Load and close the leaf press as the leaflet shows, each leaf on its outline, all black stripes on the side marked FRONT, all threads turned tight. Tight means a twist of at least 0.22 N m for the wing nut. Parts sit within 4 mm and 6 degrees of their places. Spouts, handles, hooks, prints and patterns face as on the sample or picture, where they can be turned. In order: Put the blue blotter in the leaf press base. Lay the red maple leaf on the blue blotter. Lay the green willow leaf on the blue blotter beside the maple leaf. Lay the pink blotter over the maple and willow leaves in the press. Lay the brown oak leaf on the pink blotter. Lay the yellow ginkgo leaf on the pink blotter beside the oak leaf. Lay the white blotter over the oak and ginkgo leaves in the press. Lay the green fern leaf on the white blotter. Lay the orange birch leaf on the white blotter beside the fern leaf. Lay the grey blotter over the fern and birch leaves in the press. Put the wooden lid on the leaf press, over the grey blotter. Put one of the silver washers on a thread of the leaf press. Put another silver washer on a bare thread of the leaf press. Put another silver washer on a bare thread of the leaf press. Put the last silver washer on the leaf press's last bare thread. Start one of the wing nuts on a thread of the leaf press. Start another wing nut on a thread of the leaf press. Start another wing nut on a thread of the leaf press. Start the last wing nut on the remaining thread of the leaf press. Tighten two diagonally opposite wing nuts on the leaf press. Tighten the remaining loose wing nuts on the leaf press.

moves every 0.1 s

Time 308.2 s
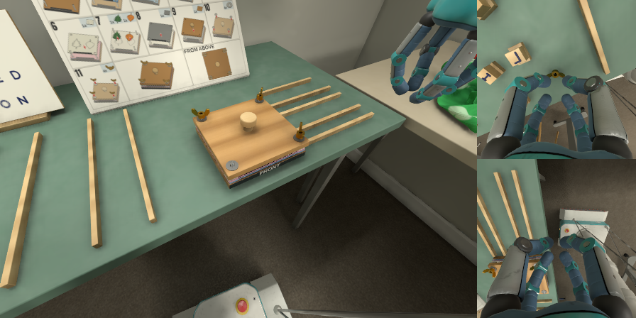C550 R559533315500600500463500407017t500485623i516500623m500515623r485500623e630474297 L392553251500600500571500570026t500520623i519500623m500481623r481500623e359457202 E480550

R502509501 L498519499500492501500
L500510500
L500503499
L500501499
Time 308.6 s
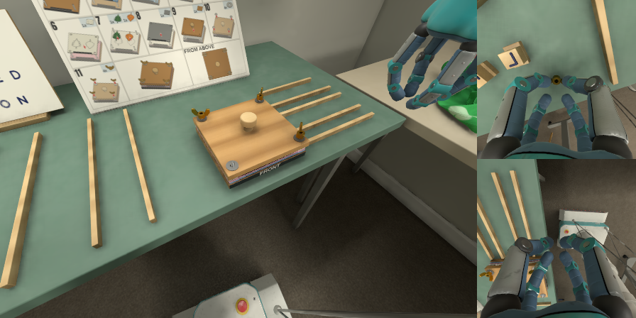C550 R560535315500600500463500407017t500485623i516500623m500515623r485500623e630475297 L392558251500600500568500573026t500520623i519500623m500481623r481500623e358461203 E480550

hold
hold
hold
L501506500
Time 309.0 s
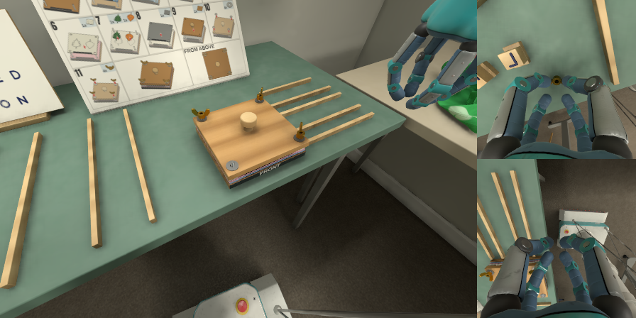C550 R560535315500600500463500407017t500485623i516500623m500515623r485500623e630475297 L392558251500600500568500573026t500520623i519500623m500481623r481500623e358461203 E480550

L501513500
L500514500
L500511499
L500505499
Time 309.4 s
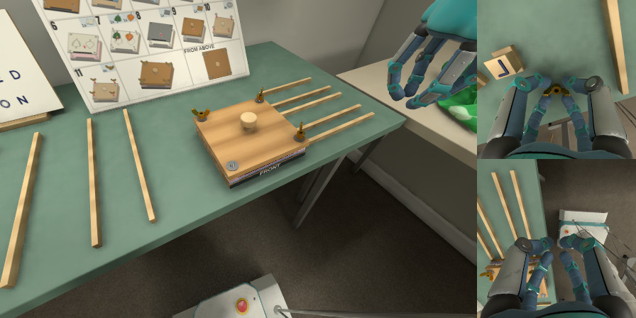C550 R560535315500600500463500407017t500485623i516500623m500515623r485500623e630475297 L392564251500600500568500573026t500520623i519500623m500481623r481500623e358465205 E480550

hold
hold
hold
L501500500
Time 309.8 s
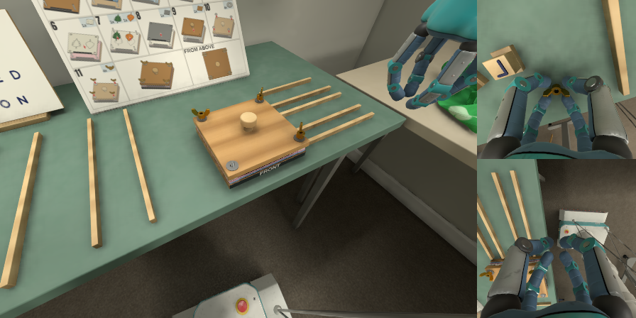C550 R560535315500600500463500407017t500485623i516500623m500515623r485500623e630475297 L392564251500600500568500573026t500520623i519500623m500481623r481500623e358465205 E480550

Lt500495500i495500500m500505500r505500500
L500500499
Lt500495500i495500500m500505500r505500500
Lt500495500i494500500m500506500r505500500
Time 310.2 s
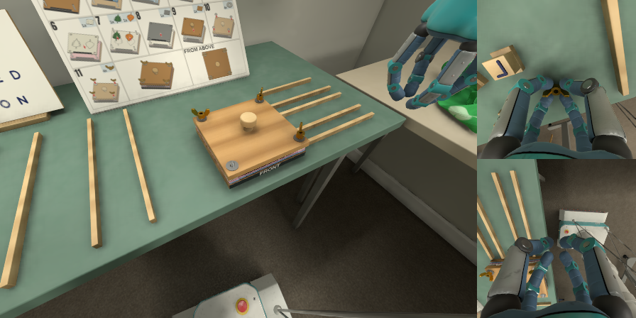C550 R560535315500600500463500407017t500485623i516500623m500515623r485500623e630475297 L392564251500600500568500573016t500515623i515500623m500485623r485500623e358465205 E480550

Lt500495500i495500500m500505500r505500500
Lt500495500i495500500m500505500r505500500
Lt500499500i499500500m500501500
Lt500496498i494500497m500506497r506500497
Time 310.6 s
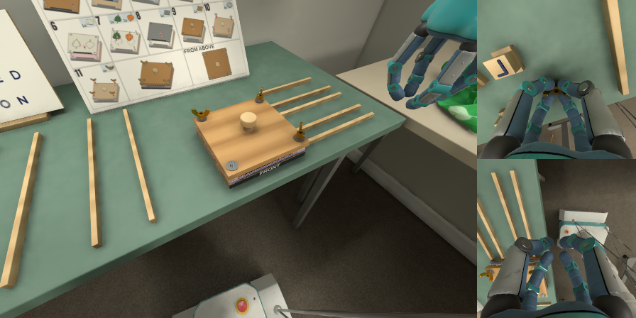C550 R560535315500600500463500407017t500485623i516500623m500515623r485500623e630475297 L392564251500600500568500573011t500512624i512500624m500487624r488500624e358465205 E480550

Lt500494496i490500494m500510494r509500494
L500500500r508500495
Li491500495m500509495
Li492500496
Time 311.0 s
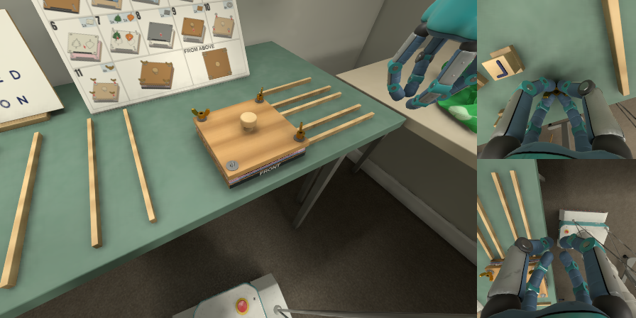C550 R560535315500600500463500407017t500485623i516500623m500515623r485500623e630475297 L392564251500600500568500573010t500511623i511500623m500488623r488500623e358465205 E480550

L500500499
hold
hold
hold
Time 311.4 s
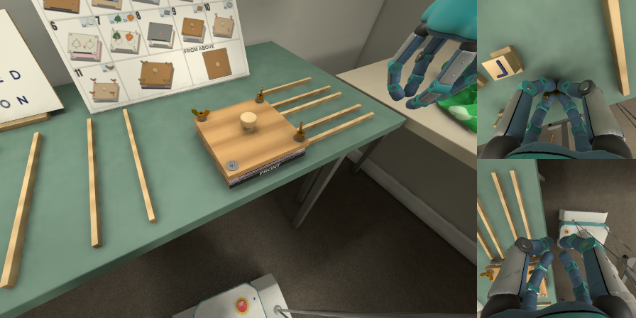C550 R560535315500600500463500407017t500485623i516500623m500515623r485500623e630475297 L392564251500600500568500573009t500511623i511500623m500488623r488500623e358465205 E480550

hold
hold
L500490499
L501478499
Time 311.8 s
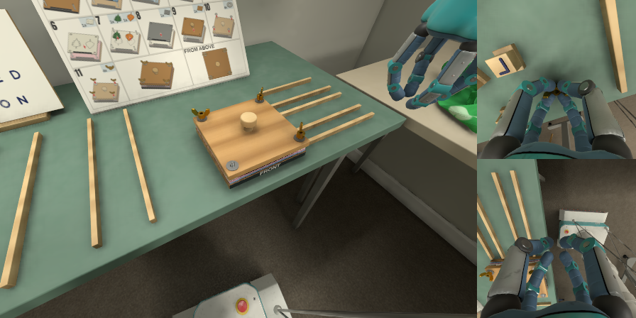C550 R560535315500600500463500407017t500485623i516500623m500515623r485500623e630475297 L392562251500600500568500573010t500511623i511500623m500488623r488500623e358464205 E480550

L503464501500499500500
L507455503500497500500
L519453509500490500500
L532458514500483499500
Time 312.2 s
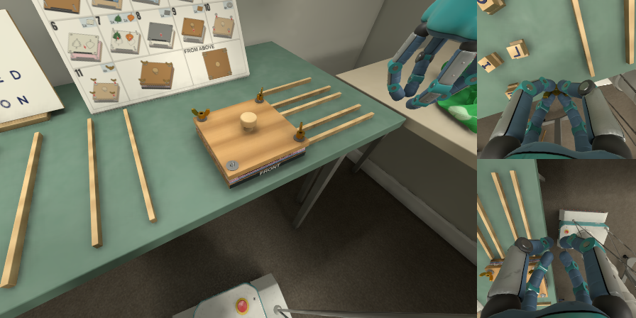C550 R560535315500600500463500407017t500485623i516500623m500515623r485500623e630475297 L397544254500600500560500580010t500511623i511500623m500488623r488500623e359456202 E480550

L544472520500476499500e503502536
L552486523500472500500
L555495524500470500500
L555498524500470500500
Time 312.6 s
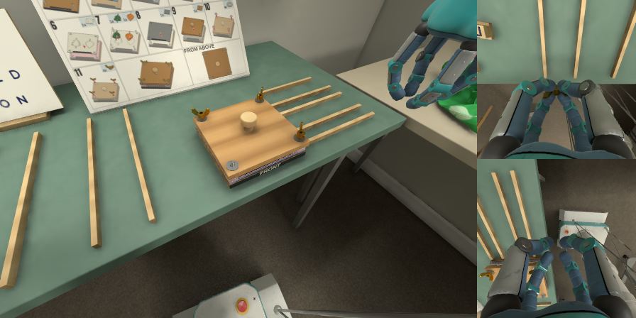C550 R560535315500600500463500407017t500485623i516500623m500515623r485500623e630475297 L417538262500600500529500596010t500511623i511500623m500488623r488500623e361460222 E480550

L555499524500469500500
L556499524500469500500e531520560
L556499524500469500500
L555499524501470500500
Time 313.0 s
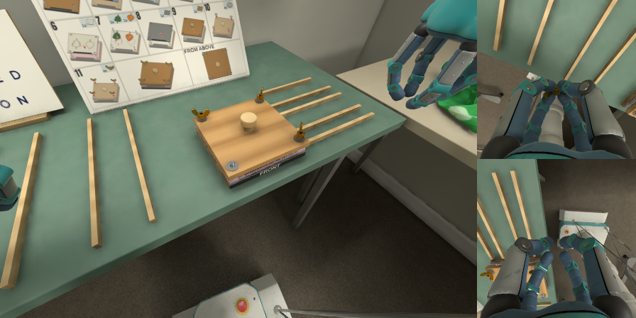C550 R560535315500600500463500407017t500485623i516500623m500515623r485500623e630475297 L443538274500600499479500598010t500511623i511500623m500488623r488500623e374470248 E480550

L555499523501470499500
L556498523500469499500
L556499524500469500500
L556499524500469500500
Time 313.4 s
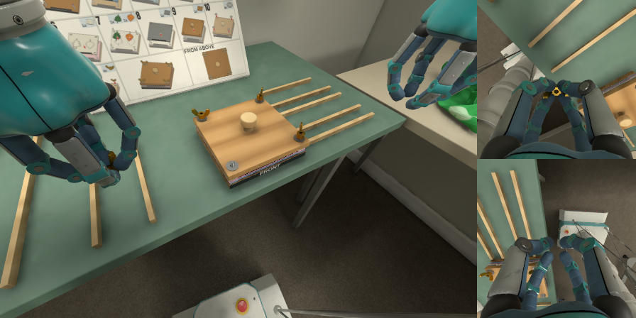C550 R560535315500600500463500407017t500485623i516500623m500515623r485500623e630475297 L467538285500600500438500578010t500511623i511500623m500488623r488500623e394478265 E480550

L555499523501470500500
L554499523501470500500e554505522
L553501522500471499500
L547505520500474499500
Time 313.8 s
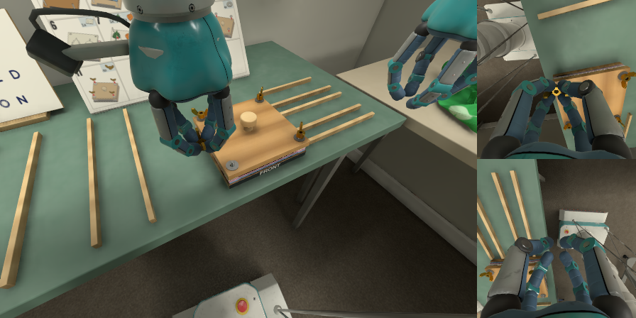C550 R560535315500600500463500407017t500485623i516500623m500515623r485500623e630475297 L490539295500600499411501545010t500511623i511500623m500488623r488500623e417481275 E480550

L531513513501483500500
L516519506501491500500
L506516502
R500499499 L501508501
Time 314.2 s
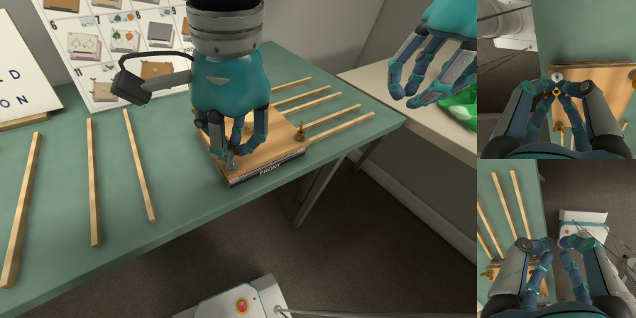C550 R560535315500600500463500407017t500485623i516500623m500515623r485500623e630475297 L497546298500600500406500533010t500511623i511500623m500488623r488500623e428485276 E480550

L500503500500500500500
L500501499
hold
hold
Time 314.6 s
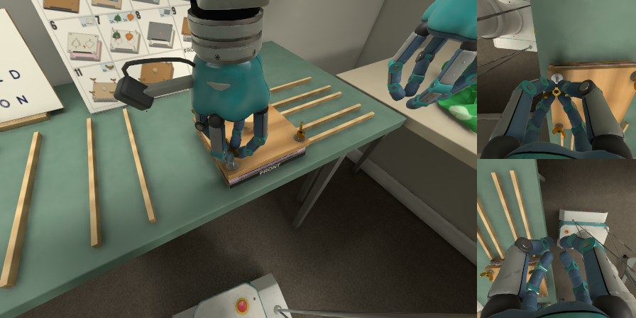C550 R560535315500600500463500407017t500485623i516500623m500515623r485500623e630475297 L497546298500600500406500533010t500511623i511500623m500488623r488500623e428485276 E480550

hold
L500503500
L500506500
L500508500
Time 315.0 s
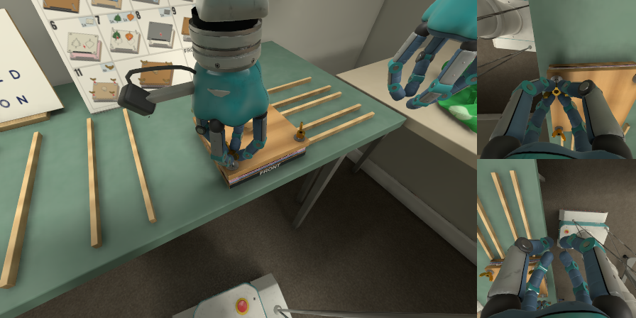C550 R560535315500600500463500407017t500485623i516500623m500515623r485500623e630475297 L497548298500600500406500533010t500511623i511500623m500488623r488500623e428486276 E480550

L500507499
L500506499
L500504499500504500500
L500503500500525500500
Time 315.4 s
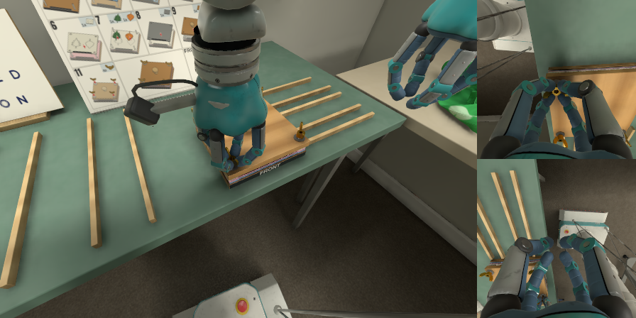C550 R560535315500600500463500407017t500485623i516500623m500515623r485500623e630475297 L497551298500600500408500540010t500511623i511500623m500488623r488500623e428488275 E480550

L500502500500547500500
L501501500501557500500
L500500500501559500500
L500498499500560500500
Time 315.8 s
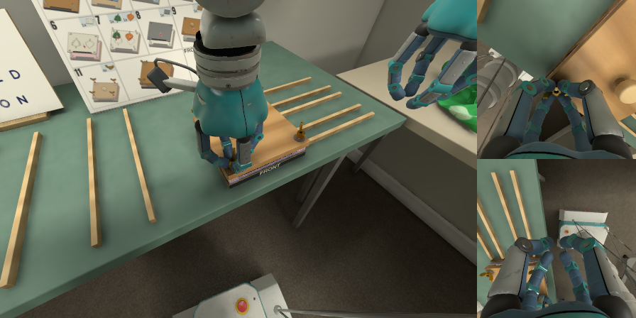C550 R560535315500600500463500407017t500485623i516500623m500515623r485500623e630475297 L497552299500600500458500591010t500511623i511500623m500488623r488500623e429484277 E480550

L500499500500560500500
L500499500500561500500
L500498499500561500500
L501499499500560500500
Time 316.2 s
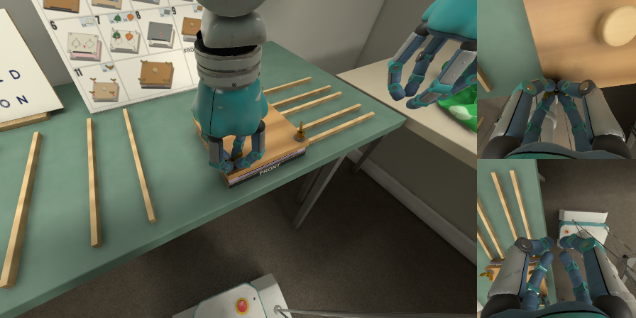C550 R560535315500600500463500407017t500485623i516500623m500515623r485500623e630475297 L497552298500600500554500584010t500511623i511500623m500488623r488500623e430480278 E480550

L501499499500560500500
L500498499500560500500
L501499499500560499500
L501499499500561499500
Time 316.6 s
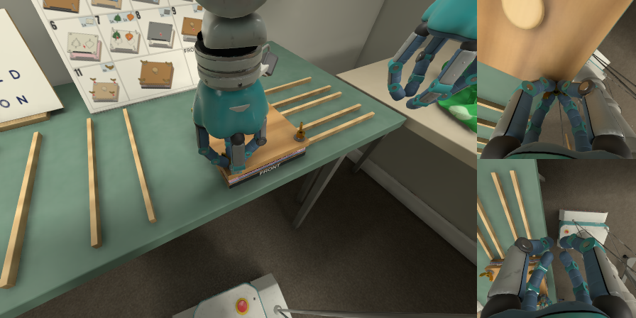C550 R560535315500600500463500407017t500485623i516500623m500515623r485500623e630475297 L497552298500600500599500510010t500511623i511500623m500488623r488500623e431477279 E480550

L500498499500561500500
L500498499501560500500
L500499499500560500500
L500499499500560500500
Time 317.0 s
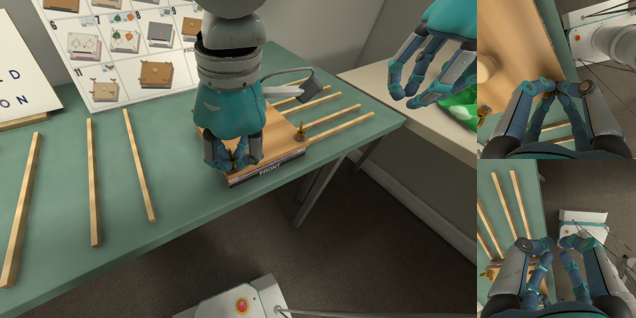C550 R560535315500600500463500407017t500485623i516500623m500515623r485500623e630475297 L497553298500600500570500429010t500511623i511500623m500488623r488500623e431474279 E480550

L500498499500561500500
L500498499500560500500
L500499500500560500500
L500499500500561500500
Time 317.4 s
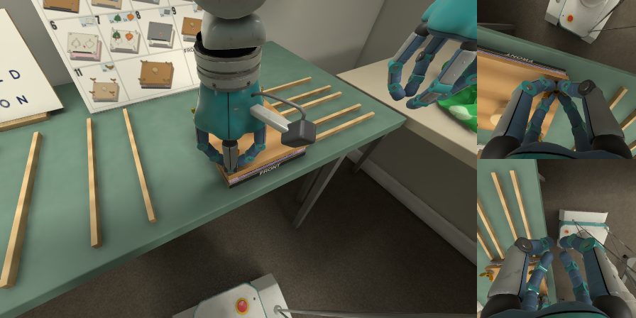C550 R560535315500600500463500407017t500485623i516500623m500515623r485500623e630475297 L497553298500600500488500401010t500511623i511500623m500488623r488500623e432472279 E480550

L500498499500561500500
L500498499500561500500
L500499500500557500500
L501499500500535500500
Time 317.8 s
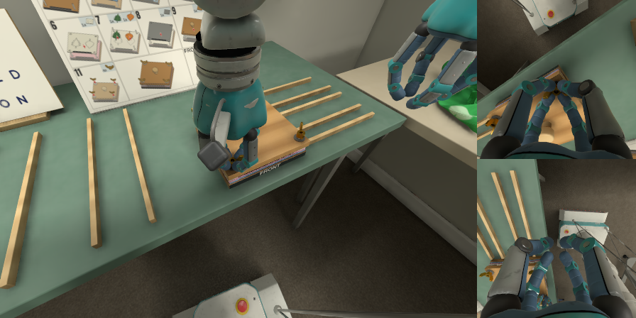C550 R560535315500600500463500407017t500485623i516500623m500515623r485500623e630475297 L497553298500600500419500442010t500511623i511500623m500488623r488500623e432471280 E480550

L501498499500513500500
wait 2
Lt500497499i496499498m500504498r504499498
Lt500499500i499500500m500500501r501500500
Lt500502500i502500500m500498500r498500500
Lt500502500i503500500m500497500r498500500
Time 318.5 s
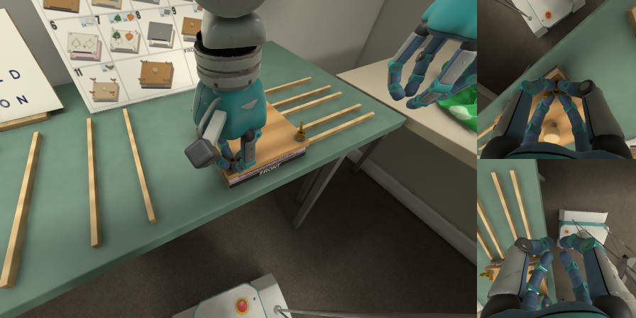C550 R560535315500600500463500407017t500485623i516500623m500515623r485500623e630475297 L497552298500600500416500446012t500512623i512500623m500487624r487500623e432471280 E480550

Lm500498499
hold
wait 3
L500499500
hold
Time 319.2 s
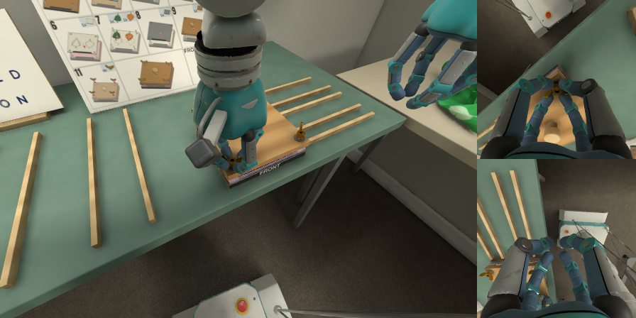C550 R560535315500600500463500407017t500485623i516500623m500515623r485500623e630475297 L497552298500600500416500446015t500514623i514500623m500485623r486500623e432471280 E480550

hold
Rt500498500i501500500m500502500r499500501 L500488499t500502500i501500500m500499501r498500500
L500479500501497500500m500499501
Rr499500500 L500483500501481500500i502500500m500499500
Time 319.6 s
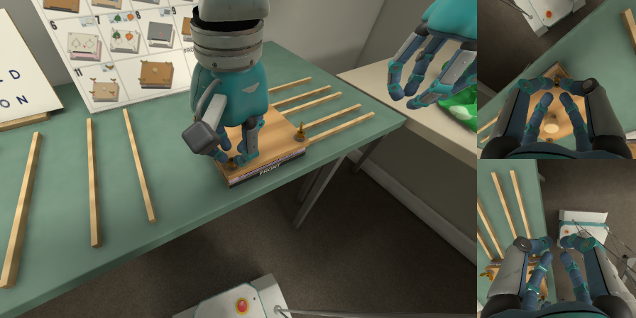C550 R560535315500600500463500407020t500484624i516500623m500516623r484500624e630475297 L497547298500600500419500441018t500515623i515500623m500484623r485500623e432468280 E480550

R500499500500498500500 L500493499500463500500t500501500
R496499502500490500500 L500497499499451500500t500501500
R491499504500481500500 L500499500500445500500m500499500r499500500
R486500508500469500500 L500499500500442500500
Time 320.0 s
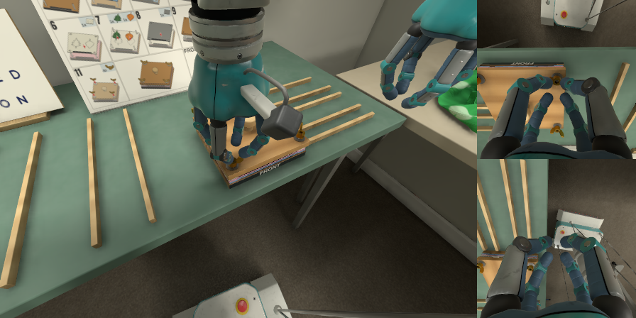C550 R557535316500600500483500401020t500483624i516500623m500517623r484500623e628476299 L497547298500600500480500402019t500516623i516500623m500484623r484500623e431467280 E480550

R482501511500459500500 L500499499500442500500
R478502512500451500500 L500499499500442500500
R476502513500446500500 L500499499500442500500
R476501514500444500500 L500499499500443500500
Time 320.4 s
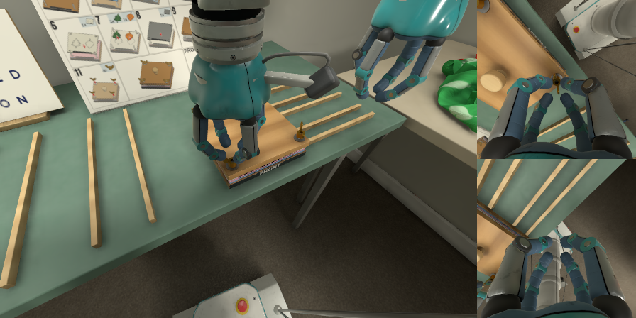C550 R547536322500600500554500416021t500483624i516500623m500517623r484500623e620481306 L497547298500600500562500421020t500516623i516500623m500483623r483500623e431468280 E480550

R476501514500444501500 L500499499500442500500
R476502514500444501500 L501499500500442500500
R476502514500444500500 L501498500500442500500
R476501514500443500500 L500498499500442500500
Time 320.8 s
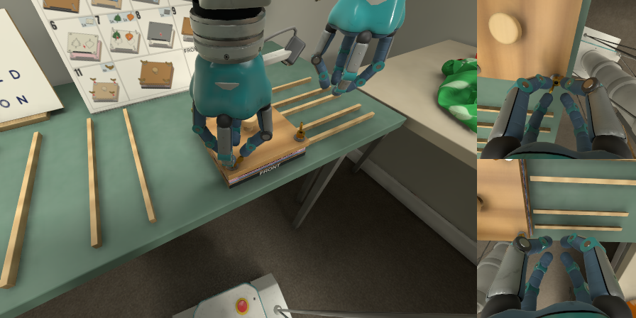C550 R537537328500600500599500484021t500483624i516500623m500517623r484500623e609483313 L497547298500600500600500495020t500516623i516500623m500483623r483500623e431470280 E480550

R476501513500444500500 L499499499500442500500
R475501513500444500500 L500499499500442500500
R476501513500444500500 L501499499500442500500
R476502514500444500500 L500499499500442500500
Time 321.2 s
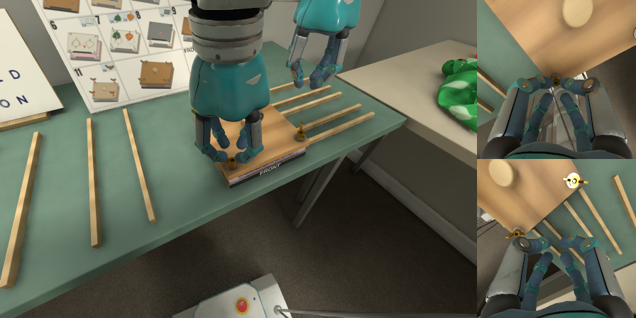C550 R526538334500600500578500563021t500483624i516500623m500517623r484500623e599483319 L497547298500600500568500573020t500516623i516500623m500483623r483500623e430471279 E480550

R476502514500443500500 L500499499500442500500
R476501514500444500500 L500499500500442500500
R476501513500445500500 L500499499500442501500
R477502512500446500500 L500498499500444501500e498509498
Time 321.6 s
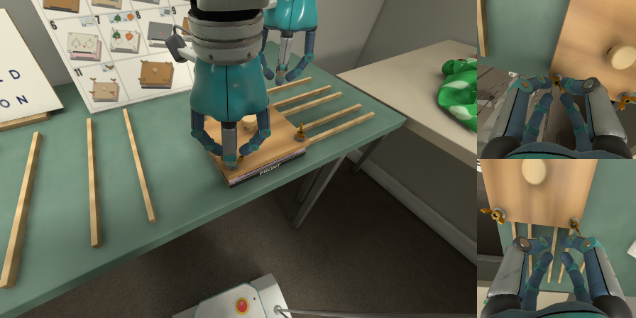C550 R516539339500600500517500599021t500483624i516500623m500517623r484500623e587481324 L497547298500600500500500600020t500516623i516500623m500483623r483500623e430473279 E480550

R479504512500450500500 L501498499500447500500
R484509509500462500500 L500499499500457500500
R490514505500475500500 L501499499500468500500
R496512502500487500500 L501499499500480500500
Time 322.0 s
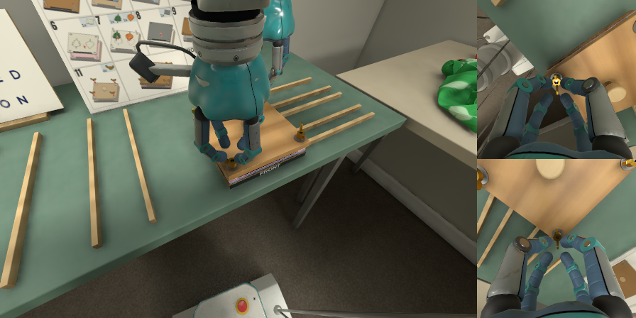C550 R509545344500600500458500591021t500483624i516500623m500517623r484500623e579482325 L497547298500600500437500577020t500516623i516500623m500483623r483500623e429476278 E480550

R499507500 L500499499500490500500
R500503499 L500499499500495500500
hold
hold
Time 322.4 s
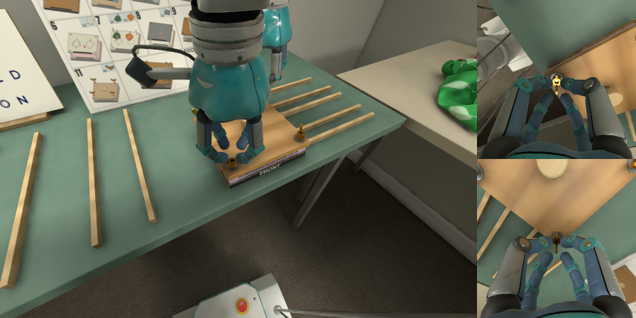C550 R509546344500600500457500590021t500483624i516500623m500517623r484500623e578483325 L497547298500600500432500573020t500516623i516500623m500483623r483500623e429477278 E480550

hold
hold
R500507499500505501500t500504500i497500500m500496500r503500500 L499508500500504500500t500497500i497500500m500503500r504500500
R499515498500513501500t500507497i491500496m500491496r508500496 L499515500500512500500t500494497i491500496m500509496r509500496
R499512498500531500500t500503500i497500500m500497500r503500500 L499512499500531500500t500497500i497500500m500503500r503500500
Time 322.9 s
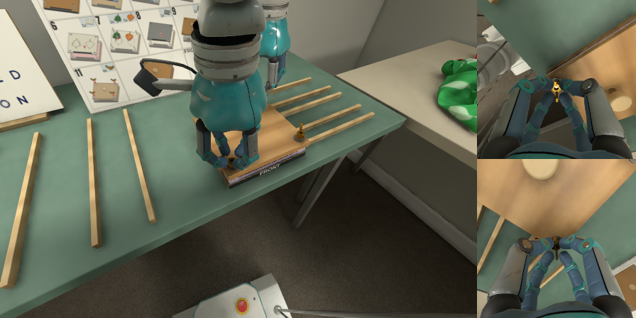C550 R508551343500600500470500595012t500487622i512500622m500512622r488500622e578485325 L497551298500600499442501581012t500513622i512500622m500488622r488500622e429478278 E480550

R500503498500549500500t500507497i491500496m500491496r509500496 L500503499501548500500t500493497i490500496m500510496r509500496
R500499499501559500500t500509495i488500493m500488493r512500494 L500499499501557500500t500488493i482500489m500517490r518500490
R500500499501560500500t500510494m500486492r512500493 L500499499500559500500t500484490i477500484m500522485r523500484
R500499499500560500500t500503498i497500498m500494497r504500498 L500499500500558500500t500505503i504500502m500495503r497500502
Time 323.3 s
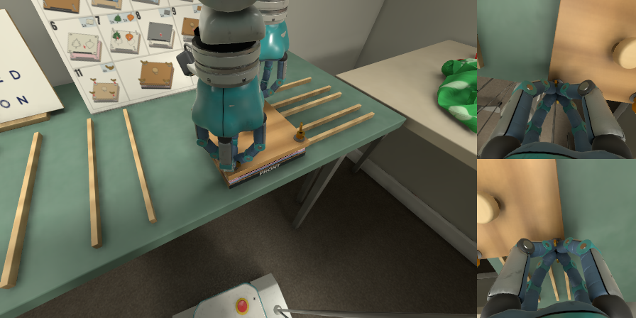C550 R508551343500600500543500590007t500490621i508500620m500510621r491500621e578489323 L497552298500600500511500599002t500507620i508500620m500491621r490500621e430476278 E480550

R500499499500560500500t500503499i496500498 L500499500500558500500t500508504i506500503m500494503
R500499499501560500500t500502499i498500499m500497499r502500499e500515494 L500499499500559500500t500509505i507500504m500493504r495500503
R500499498501561500500r503500499 L500499499501559500500t500507503i506500503r496500502
R500499498501560501500i497500498m500496498 L500499499501559500500t500501500i504500502m500499500
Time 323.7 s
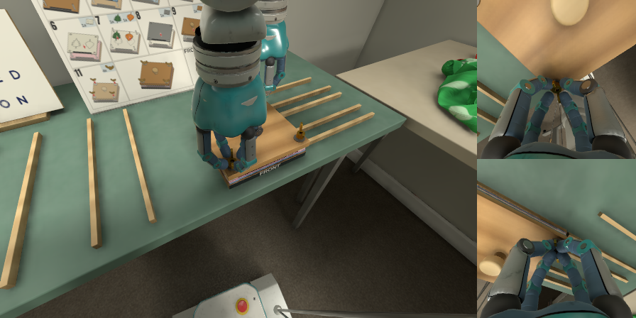C550 R508551343500600500599500512008t500490622i509500621m500510621r491500621e578494321 L497552298500600500588500547017t500516624i515500624m500485624r486500624e431474279 E480550

R500499498501560501500t500504498i496500498m500495497r504500498 L499499499500559500500t500498499m500501499
R500499498500560500500t500503499m500495498 L499499499500559500500i501500500
R499499498500560500500i497500499m500496499r503500499 L499499499500559500500i498500499
R499499498501560500500r502500499 L499499499500559500500
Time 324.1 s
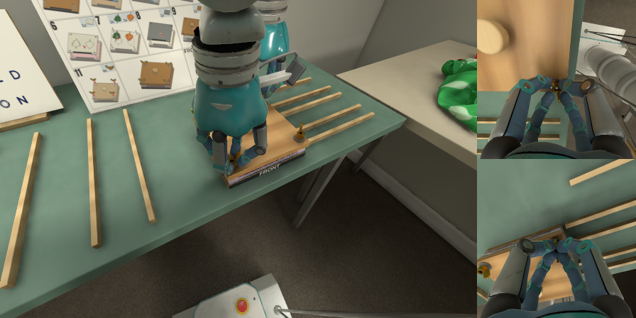C550 R509551343500600500579499439007t500490622i509500621m500510621r491500621e577499319 L497552298500600500596500472014t500514623i516500624m500486623r485500624e431472279 E480550

R499499498501560501500t500502499i498500499m500497499r501500499 L500499499500559500500i497500499r501500500
R499499499501560501500t500501500i499500500m500499500r501500500 L500499500500558500500i497500499
R499499499500560501500i500500501r499500501e494517491 L500499500500558500500
R498499499500560500500t500500501i501500501m500501501r498500501 L500499500501559500500i497500499
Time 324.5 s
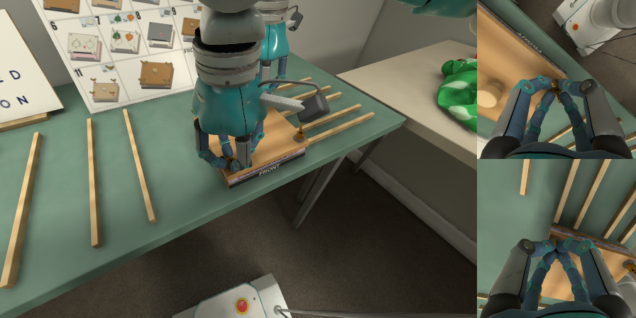C550 R509551343500600500502500400007t500490622i509500621m500510622r491500621e576505316 L496552298500600500541500409014t500514623i515500624m500486623r485500624e432471280 E480550

R498499499501560500500e495511493 L500499500501559500500i496500498
R499499499501560500500i502500501r498500501e498505497 L500498500500559500500r502500499
R499499500501560501500m500501500e500501499 L500499500500559500500
R499499500501561501500r499500501 L500499500500559500500r502500499
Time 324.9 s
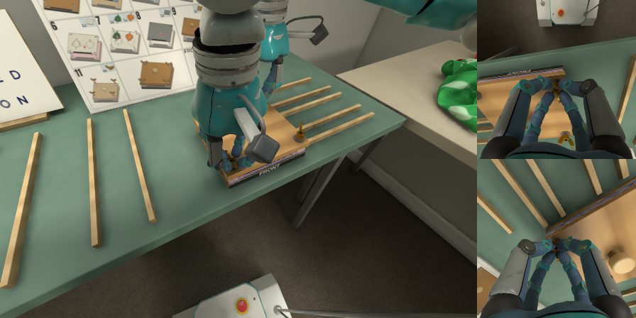C550 R509551343500600500417500445009t500489623i510500622m500511622r489500622e575508314 L496552298500600500447500415014t500514623i514500623m500486623r486500624e432470280 E480550

R499498500500556501500t500500499 L500497499500554500500t500503500i500500499m500497500r498500499
R499492499500531500500t500500499 L500491499500531500500i501500499
R500486499500502500500t500500499r500500499 L500485499500502500500r497500499
R500485499500473500500t500498500i502500500m500501500r498500499e507480513 L500486499500473500500i501500499
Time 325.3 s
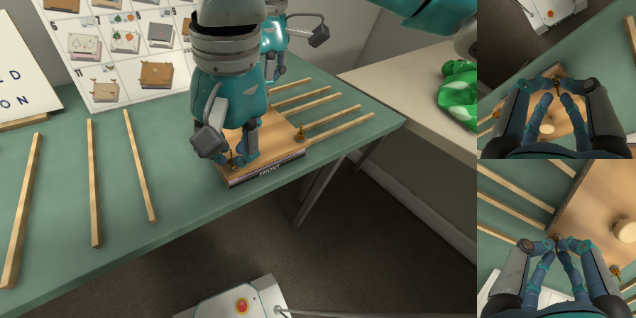C550 R508548343500600500404500472010t500489622i511500622m500512622r489500622e574509313 L496548298500600500425500434019t500516623i515500622m500484623r484500623e432467280 E480550

R501491499500452500500t500494501i504500500m500504500r496500500e510474516 L501492499500452500500
R501496500500443500500t500495501i505500501 L501496499500443500500i502500501
R501498500500442500500t500497500m500504501 L500498499500441500500
R500498499500442499500i503500501r498500501 L500499499500441500500
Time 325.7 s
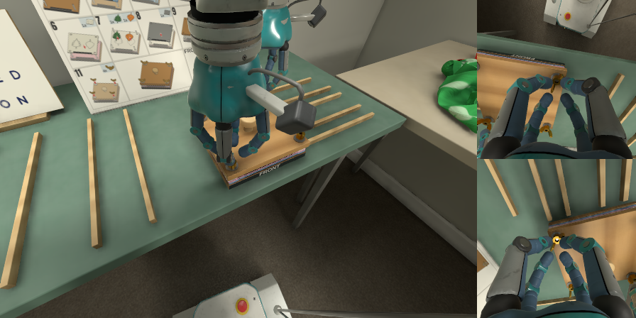C550 R508546343500600500456500410019t500483623i515500623m500515623r485500622e577500319 L496547298500600500499500400019t500516623i517500623m500484623r483500623e431466280 E480550

R500499499499441499500 L500499499500442500500
R501499500499442500500 L500499499500442500500
R501499499500441500500 L500499500500441500500
R501498499500441500500r499500500 L501499500500441500500
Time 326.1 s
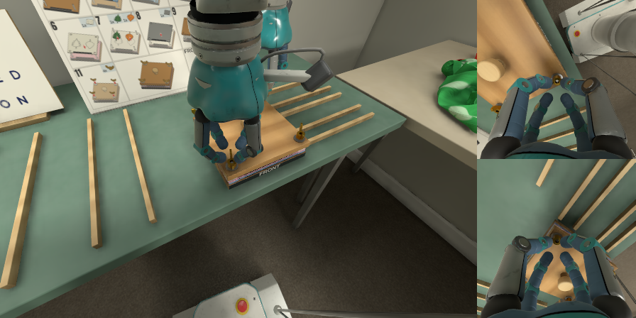C550 R508547343500600500541500409019t500483623i516500623m500516623r484500623e578494321 L496547298500600500575500434019t500516623i517500623m500484623r483500623e431467280 E480550

R500498499500441500500 L501498499500441500500
R500499500500442500500 L500499499500441500500
R500499499499441500500 L500499499500441500500
R500498499499441499500e500494502 L500499499500442500500
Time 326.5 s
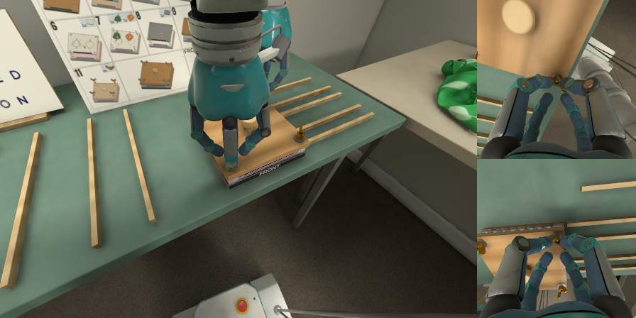C550 R508547343500600500596500473020t500483623i516500623m500516623r483500623e579489323 L497547298500600500599500516019t500516623i517500623m500484623r483500623e431468280 E480550

R501498499500441500500 L500498499500441500500
R501499499500442500500 L500498499500441500500
R501498500500442500500 L500499499500441500500
R500498499500441500500 L500499499500441500500
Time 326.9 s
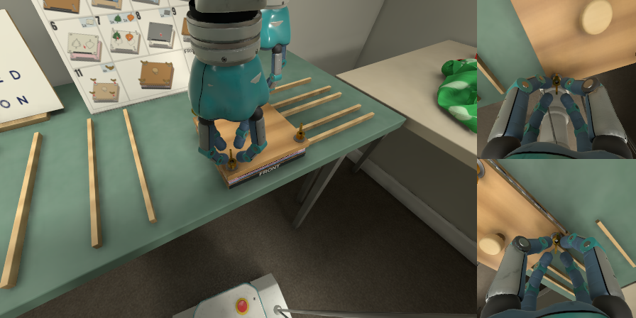C550 R508546343500600500588500547020t500483623i516500623m500516623r483500623e579486324 L496547298500600500560500580019t500516623i517500623m500484623r483500623e430470280 E480550

R500499499500441500500 L500499499500442500500
R500499499499441500500 L501499499500442500500
R500499499499442499500 L501499499500442500500e501500500
R500498500500442500500 L500499499500441500500
